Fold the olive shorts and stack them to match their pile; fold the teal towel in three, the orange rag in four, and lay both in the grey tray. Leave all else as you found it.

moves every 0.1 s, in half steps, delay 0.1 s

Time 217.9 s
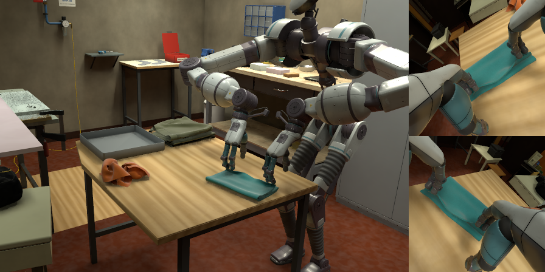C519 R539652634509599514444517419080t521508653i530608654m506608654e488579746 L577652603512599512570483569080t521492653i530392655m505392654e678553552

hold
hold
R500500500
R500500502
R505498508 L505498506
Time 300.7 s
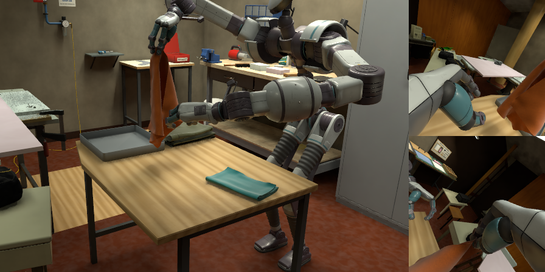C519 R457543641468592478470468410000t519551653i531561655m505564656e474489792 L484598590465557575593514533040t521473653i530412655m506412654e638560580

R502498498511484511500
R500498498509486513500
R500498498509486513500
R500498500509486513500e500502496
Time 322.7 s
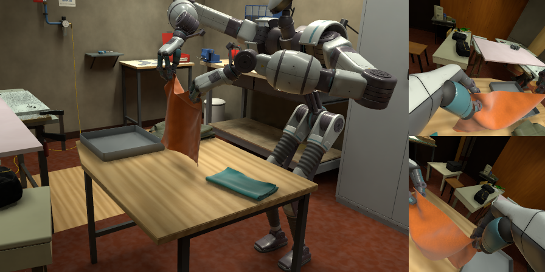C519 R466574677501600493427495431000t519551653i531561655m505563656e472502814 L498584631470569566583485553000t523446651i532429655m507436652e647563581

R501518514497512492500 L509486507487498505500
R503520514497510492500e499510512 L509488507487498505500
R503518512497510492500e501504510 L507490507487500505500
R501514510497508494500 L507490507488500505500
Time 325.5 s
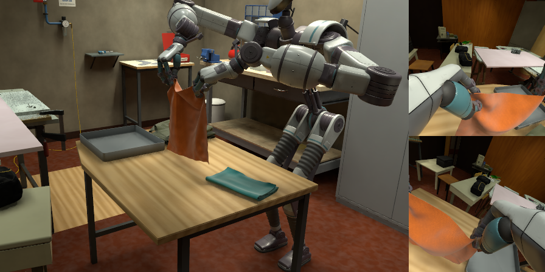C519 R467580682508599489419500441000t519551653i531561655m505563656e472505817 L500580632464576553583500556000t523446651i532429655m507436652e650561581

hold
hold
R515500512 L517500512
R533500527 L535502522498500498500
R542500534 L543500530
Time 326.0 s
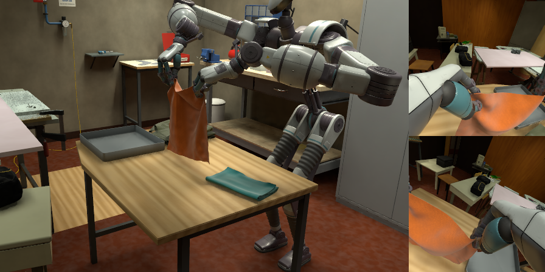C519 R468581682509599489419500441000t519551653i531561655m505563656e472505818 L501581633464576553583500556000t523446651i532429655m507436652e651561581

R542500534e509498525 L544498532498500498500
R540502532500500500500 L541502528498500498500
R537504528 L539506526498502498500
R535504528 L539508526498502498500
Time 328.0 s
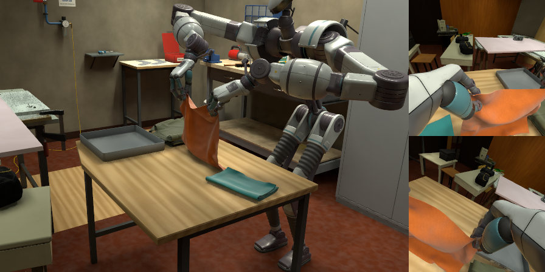C519 R479600693512599492420505441000t519551653i531562655m505563656e471514823 L514602641471582550583495556000t523446651i532429655m507436652e659565583

R465538478500502498500e491510471 L465538476
R465538476502502498500 L465536474502500498500
R463536476502500498500 L465536474
R463532474502500498500 L463534474500500498500e468512501
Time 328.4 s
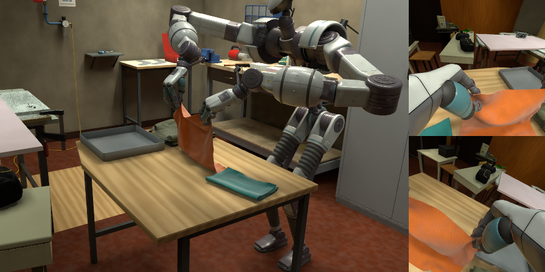C519 R472609688514599493419507441000t519551653i531562655m505563656e468517817 L507611636472581551583493556000t523446651i532429655m507436652e653570583

R463534476 L463534476502498496500e468508499
R463532474500500498500 L463532476
R463536476502500498500 L465532476
R463532476502500498500 L465532476500500498500
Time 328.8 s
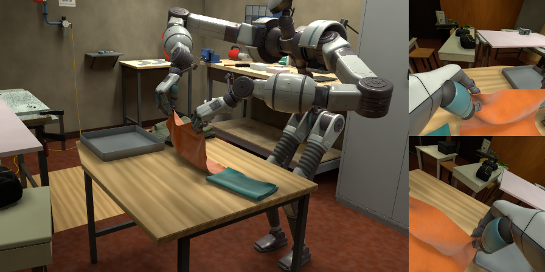C519 R464616682516599494420509441000t519551653i531562655m505563656e466520810 L499618631474581552582490556000t523446651i532429655m507436652e646572583

R467532477e493512471 L465532476502500498500
R467530477500502498500e495506468 L467530475502500498500
R467530477500502498500 L469530475502498498500
R468532479502500498500 L469532477
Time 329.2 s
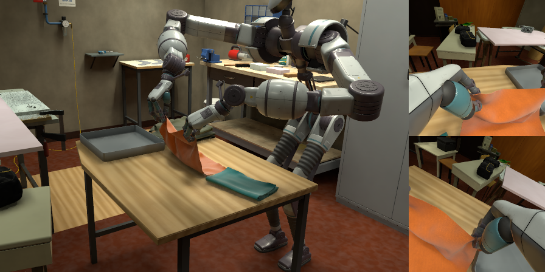C519 R457623677517598496420512441000t519551653i531562655m505563656e465522803 L492624626476581553583488555000t523446651i532429655m507436652e640575584

R467526477502500498500 L467524477500498498500
R470526479 L470524481500500498500
R472526481500500498500 L472526481500500498500
R474524481500500498500 L472526481502500498500
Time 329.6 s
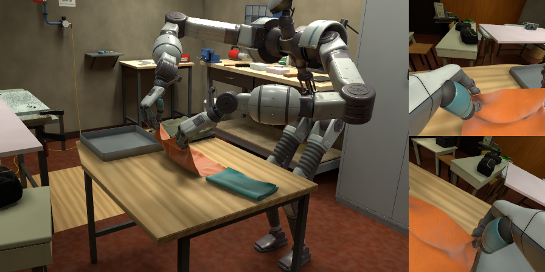C519 R450629673519598497420514442000t519551653i531562655m505563656e463526797 L485630621477581554582486556000t523446651i532429655m507436652e634578585

R474522483e497510474 L474522481
R474522483502500500500e499506472 L476520480e476504503
R474520483502500500500e499508472 L478520482500498498500
R478518482 L476516482
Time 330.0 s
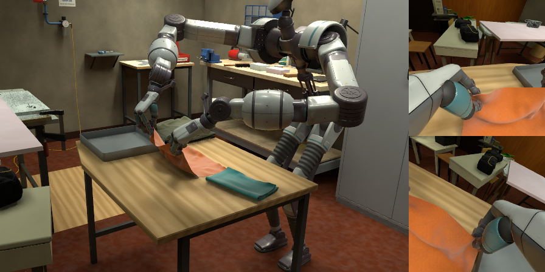C519 R445634669521598498420516441000t519551653i531562655m505563656e463528791 L480636618479581555582484555000t523446651i532429655m507436652e628581586

R478520486500502498500 L479522488502500498500
R481522488 L481522488
R481512488500500500500 L482514486
R489508493 L489508491
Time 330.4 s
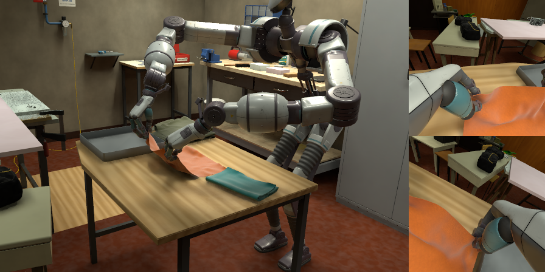C519 R440638666522597498420517442000t519551653i531562655m505563656e462531787 L475639615480581556582483555000t523446651i532429655m507436652e623581587

hold
hold
hold
hold
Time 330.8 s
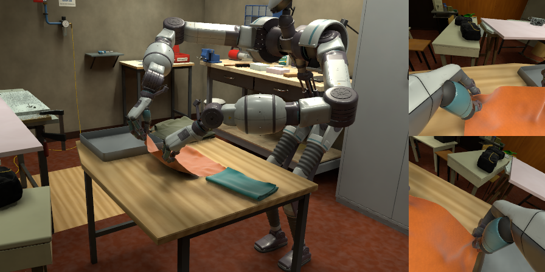C519 R439639665522598499421517442000t519551653i531562655m505563656e462532785 L474640614479581556582483555000t523446651i532429655m507436652e622582588

hold
hold
hold
R494504497 L497504492500498498500
R485510492 L492508485498496496500
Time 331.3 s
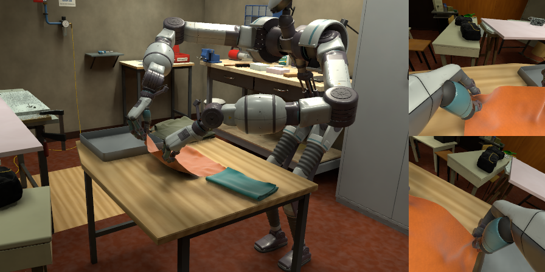C519 R439639665522598499421517442000t519551653i531562655m505563656e462532785 L474640614479581555582483555000t523446651i532429655m507436652e622582588

R476514486 L488510481496494496500
R472514483e499510476 L486512479496494496500
R470514483e499510474 L485514475494492497500
R470514481e501510474 L483512474493492495500
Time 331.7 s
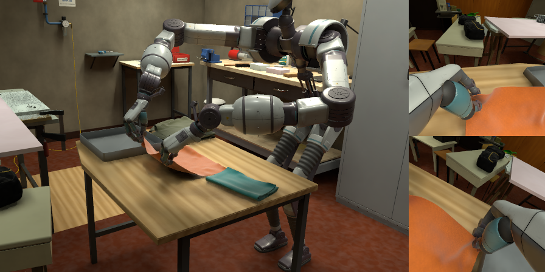C519 R434642662522598499421517442000t519551653i531562655m505563656e462534782 L471642610479582553579482558000t523446651i532429655m507436652e619582588

R468510479 L477506472494494497500
R465508478 L473504473494494497500
R465514478 L475512475
R465508474498500502500 L471506473496496500500
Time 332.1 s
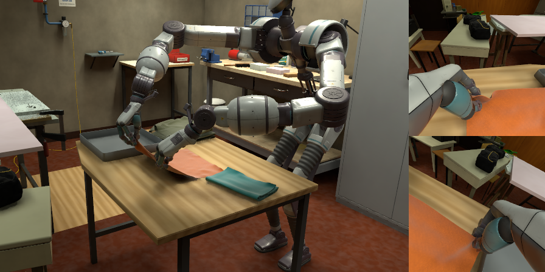C519 R428644658522597499421518442000t519551653i531562655m505563656e462537776 L467645604479585549576482563000t523446651i532429655m507436652e614583589

R465508476 L471506473496496500500
R465506476498500504500e505510471 L471506473496498500500
R467504475 L469504473496498500500
R469504475498502502500 L471504475496498500500e470494505
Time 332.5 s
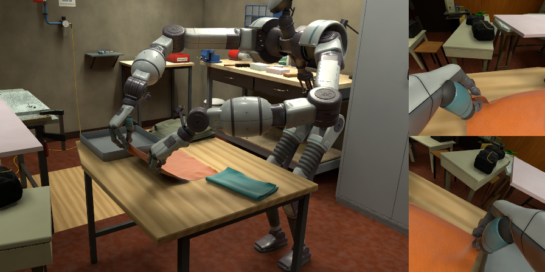C519 R420646653521598498421516441000t519551653i531562655m505563656e463541770 L461646598479586546574483565000t523446651i532429655m507436652e608583591

R471504477498502502500 L471502477496498500500
R472502479 L474500481496498500500
R476500480498500502500 L476500484
R480500484 L480500486
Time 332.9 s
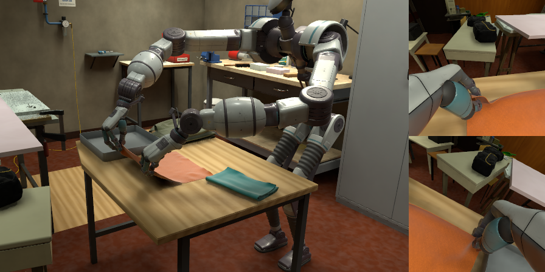C519 R414647648520598498420515442000t519551653i531562655m505563656e464545764 L455647593478587544574485566000t523446651i532429655m507436652e601583593

L489500491
L495500494498498500500
R500500500
L500498502
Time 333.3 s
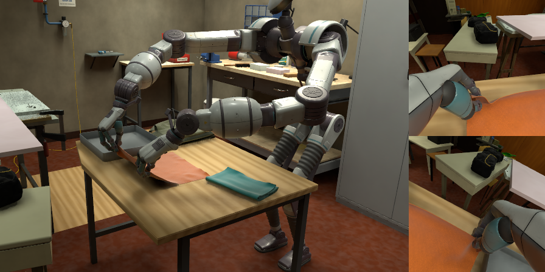C519 R411647646520598497420514442000t519551653i531562655m505563656e465547761 L452647591478587544573485566000t523446651i532429655m507436652e598583594

hold
hold
hold
hold
hold
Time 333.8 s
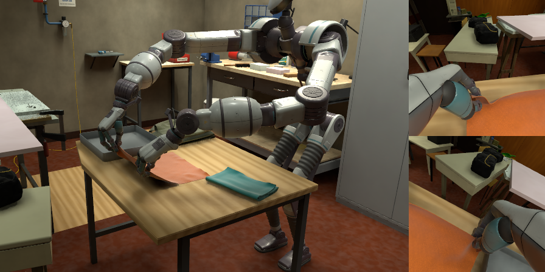C519 R411647646519598497420514442000t519551653i531562655m505563656e465547761 L452647591478587543573486567000t523446651i532429655m507436652e598583594

R507496505498500502500e499482508 L506496503498502502500
R515492510496500504500e494478519 L513492509496504504500
R519486512497500506500e495474527 L517488510497504506500
R524488516496500504500e495476531 L521490512497504506500
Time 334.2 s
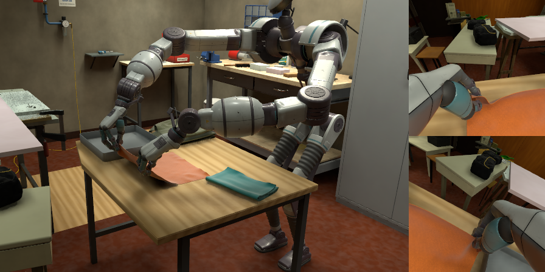C519 R413646647517598495420511441000t519551653i531562655m505563656e464544763 L453646592477588542574488566000t523446651i532429655m507436652e600582593

R522482514494500505500 L519488512497504508500
R524488516495500507500 L522490514497506508500
R526488517495500507500 L522490516497506508500
R526484517495500507500 L524486514497506508500
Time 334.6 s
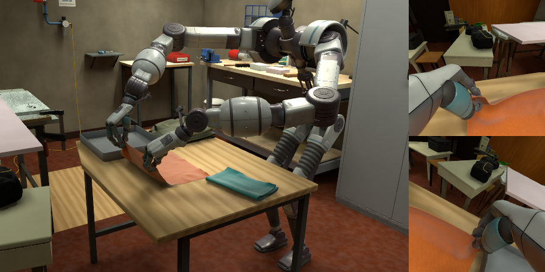C519 R418643650512599492419505441000t519551653i531562655m505563656e463539769 L458643595473587541577495563000t523446651i532429655m507436652e607583591

R530486521495500507500 L526488517497506508500
R532488521495500509500 L528488517495506509500
R533488523493500509500e496494541 L528490519495508511500
R534488520493500509500e499496542 L530488519495510511500e541494490
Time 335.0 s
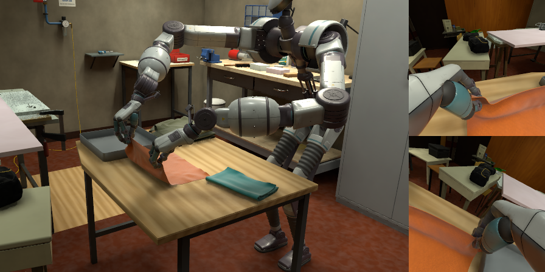C519 R424640654506599488419498441000t519551653i531561655m505563656e462537778 L463640598469587538580502560000t523446651i532429655m507436652e615583589

R535488522493500509500e499504546 L530490521493510511500e541494490
R537488524491500509500e499508546 L532488519493510511500
R539490526491500511500e500518552 L534494520493510511500
R539488526491500511500e501518546 L532488519493510513500
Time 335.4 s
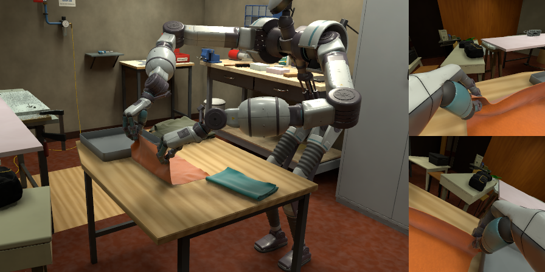C519 R431637659499598482420488441000t519551653i531561655m505563656e462537788 L470638602464586536583512554000t523446651i532429655m507436652e624583587

R539496526493500511500 L533496523493510513500
R539498524493500511500 L533498523493510513500
R539510524493500511500 L535508522493510511500
R537514524493500511500 L532510521493510511500
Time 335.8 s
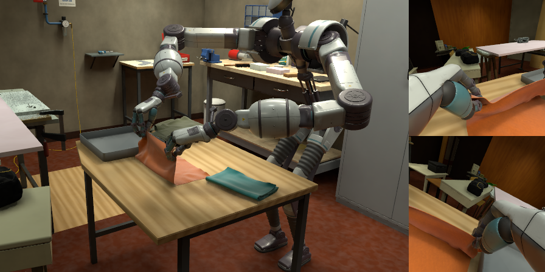C519 R439635664490597476421478442000t519551653i531561655m505563656e462541797 L476637607459585534585523547000t523446651i532429655m507436652e634583587

R535520524495502513500e503528526 L532514521493508511500
R537522524495502513500e504530520 L531518523493508511500
R537526522495502513500e504534518 L530524521493508509500
R535528522495500511500e506536517 L530522519493508509500
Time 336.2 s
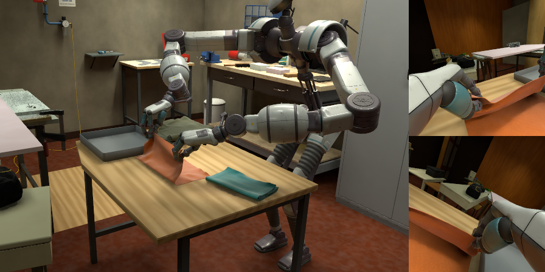C519 R446639669481594473423468444000t519551653i531561655m505563656e463548803 L483640611454583532586532540000t523446651i532429655m507436652e642587588

R532528521495500511500e506536515 L530526521493508509500
R530524521495502511500e505534513 L528520519493508511500
R530526521495502511500e505534512 L528522519493506511500
R528524519495500511500e507534509 L526520517493506511500
